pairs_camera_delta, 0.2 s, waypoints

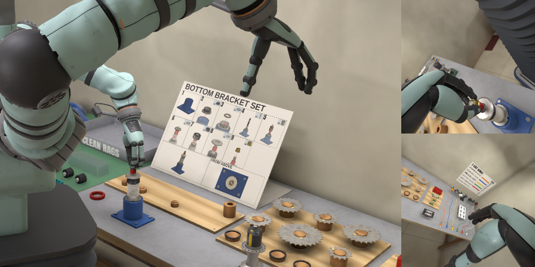R 110 -67 979, -5 94 35, 91 -10 40, 81, tips 13 -10 103, 18 89 104, 3 90 105. L -179 79 1768, -5 93 35, -51 -33 80, 7, tips 14 -29 104, 20 -49 105, 4 -49 105. Base. Camera 858, 5 -94 -35

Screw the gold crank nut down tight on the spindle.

R: position x=+1 y=+0 z=+1 rotation rx=+0.0 ry=+0.0 rz=+0.1 | L: position x=+0 y=+0 z=-1 rotation rx=-1.8 ry=+25.1 rz=+9.7 grip=-7 thumb thumb_x=-1 thumb_y=-11 thumb_z=-4 index index_x=-1 index_y=+5 index_z=-2 middle middle_x=+0 middle_y=+5 middle_z=-2 | base forward=+0 left=+0 turn_left=+0.0
